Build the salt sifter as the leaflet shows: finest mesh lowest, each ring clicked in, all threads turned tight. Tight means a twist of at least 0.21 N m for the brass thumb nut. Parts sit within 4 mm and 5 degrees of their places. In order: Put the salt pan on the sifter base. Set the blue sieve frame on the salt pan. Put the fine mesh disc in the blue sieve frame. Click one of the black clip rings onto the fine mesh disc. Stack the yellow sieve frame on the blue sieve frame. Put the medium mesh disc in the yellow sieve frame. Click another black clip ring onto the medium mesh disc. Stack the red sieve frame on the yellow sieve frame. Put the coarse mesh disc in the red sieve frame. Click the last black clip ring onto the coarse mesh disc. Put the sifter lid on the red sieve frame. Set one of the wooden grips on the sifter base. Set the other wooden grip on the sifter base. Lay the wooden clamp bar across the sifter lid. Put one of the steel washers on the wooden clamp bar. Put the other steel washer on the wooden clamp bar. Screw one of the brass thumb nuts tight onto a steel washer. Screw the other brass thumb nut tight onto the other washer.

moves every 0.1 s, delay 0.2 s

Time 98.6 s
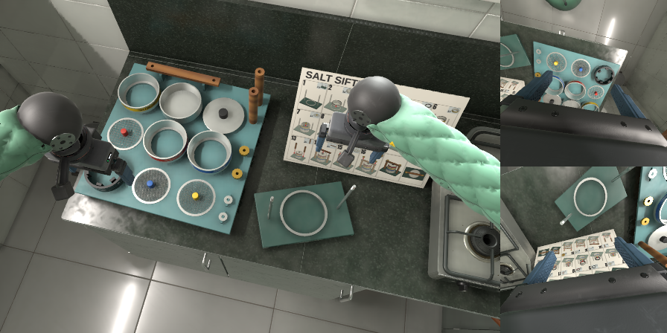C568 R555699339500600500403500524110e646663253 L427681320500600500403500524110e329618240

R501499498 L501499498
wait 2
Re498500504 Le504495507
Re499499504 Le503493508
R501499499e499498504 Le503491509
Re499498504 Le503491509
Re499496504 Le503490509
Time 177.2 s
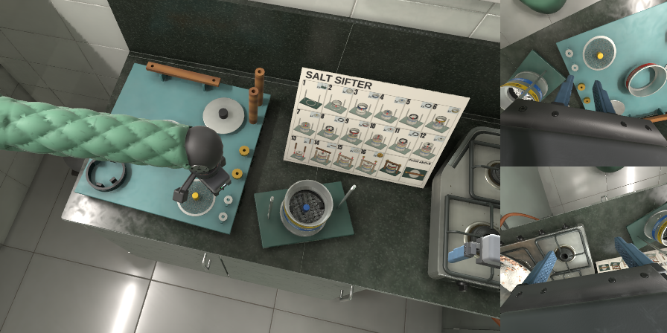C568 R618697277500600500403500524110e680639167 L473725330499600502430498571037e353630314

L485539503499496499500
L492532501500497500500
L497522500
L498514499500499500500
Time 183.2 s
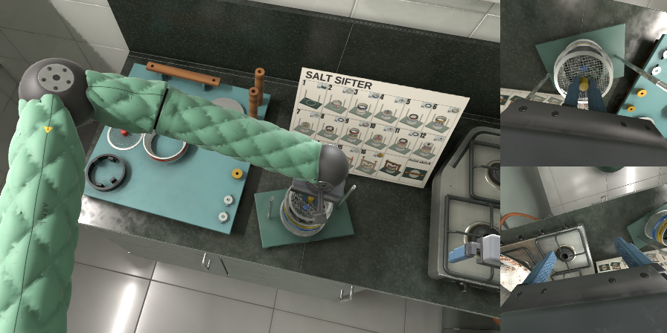C568 R618697277500600500403500524110e680639167 L540733323500600500404500529017e421635336

L499503499
L499510499
L498517499501499500500e509510501
L498520499
L499520499
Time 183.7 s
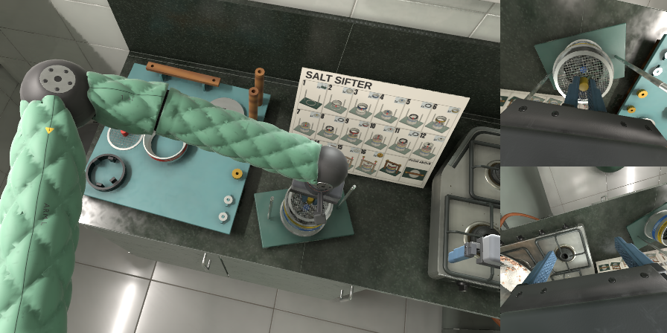C568 R618697277500600500403500524110e680639167 L540736323500600500404500529017e422637336

L499520499
L499512500
L498508499
hold
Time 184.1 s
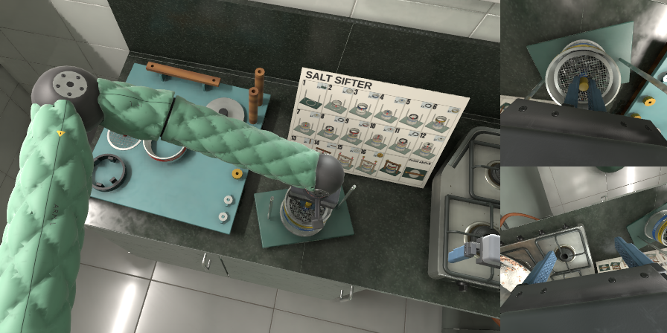C568 R618698277500600500403500524110e680639167 L540745323499600501404499528017e423642336

hold
L499499499
hold
L499499499500500500514
hold
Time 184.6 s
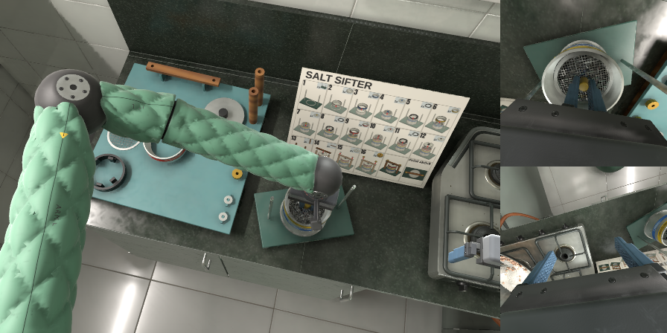C568 R618697277500600500403500524110e680639167 L539747323500600500404499528017e423643336

hold
hold
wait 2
L499491500
L499481500
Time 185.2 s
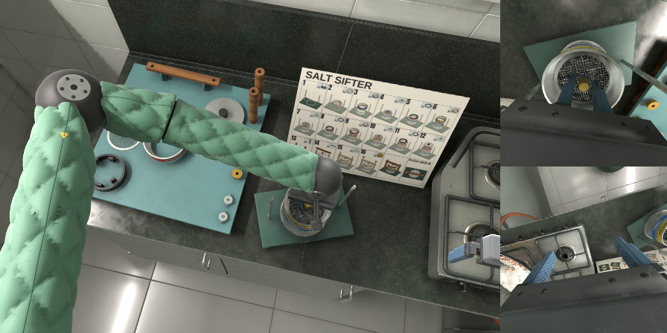C568 R618697277500600500403500524110e680639167 L539747322499600500404499528031e424643336

L497467499500501499500e499483499
Re500500504 L494455499500502499500e493475499
L487448501500504500500e484474498
L478449504500505500500e478473496
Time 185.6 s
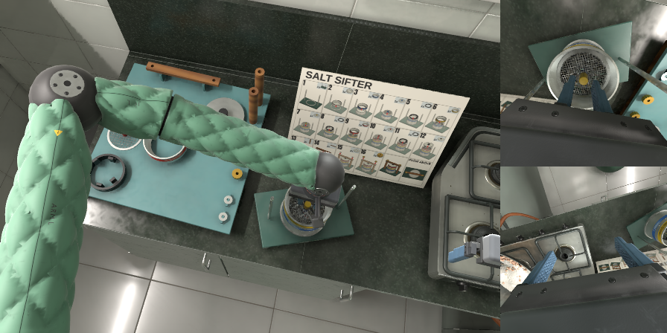C568 R618698277500600500403500524110e680640167 L539737323500600501404500529031e420635336

L465459505500505500500
L455466508500505500540
L450477510500505500540
L446486510500505501540e452494488
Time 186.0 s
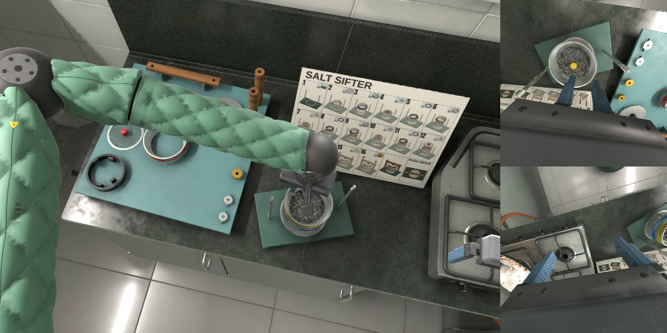C568 R618698277500600500403500524110e680639168 L528718325501600501407500536031e404624333

L445493509499505501540e454499487
L445498509499505500540e453504485
L445503510500505500531e454506483
L445506510500505500500e456508481
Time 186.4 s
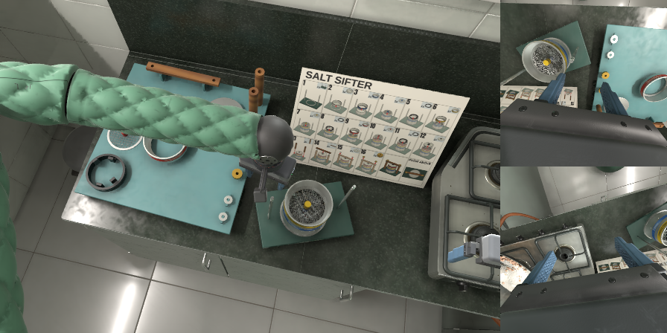C568 R618697277500600500403500524110e680638167 L505712329500600500410500543081e380623326

L445507510500505500500e457508479
L445509509500505501500e458509478
L446511510500504501500e459511477
L446511510500504500500e460512475
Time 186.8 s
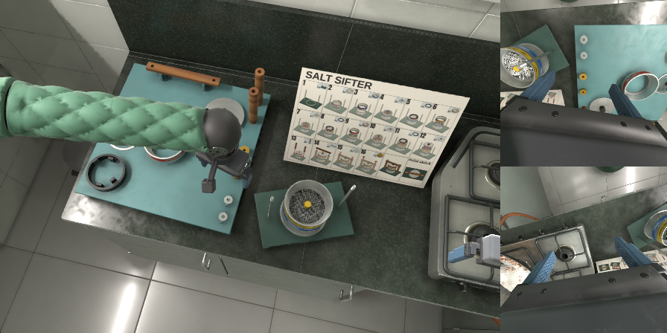C568 R618697277500600500403500524110e680639167 L481716334501600500414500550102e358625316

L445512509500505500500e461511473
L445512509500505500500e463510472
L445512510500505500500e467510472
L446512510500505501500e470510473
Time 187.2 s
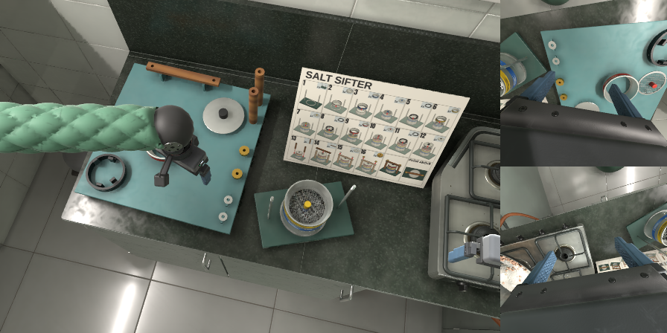C568 R618697277500600500403500524110e680639167 L458721339501600500417501556102e339630303

L446513510500505501500e471511472
L446514510501505500500e473512471
L445514510501505500500e475512471
L448514509500505500500e480509475
